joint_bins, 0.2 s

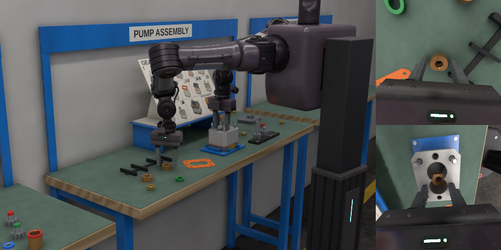R joints 101 4 -112 93 -68 9 76, 426 40 952, 0 1 -100, -97 -22 0, 45. L joints 94 73 -121 110 -64 -9 71, 380 357 874, 0 1 -100, 81 59 0, 52. Torso joints 790. Base. Camera -902 1316 1444, 75 -62 -26, -64 -77 1

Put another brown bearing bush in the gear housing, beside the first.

128 128 128 128 128 128 128 104 128 129 128 128 130 128 127 50 128 128 128 128
